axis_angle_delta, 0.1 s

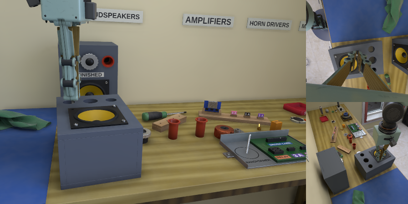R 490 -320 185, 0 0 -100, 97 -23 0, 7. Camera -162 -335 369, 91 -27 -31, -27 -96 5

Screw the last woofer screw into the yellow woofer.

position: 0.0 0.0 -0.6; rotation: 0.80 -0.06 0.59 0.3; gripper: 0.7
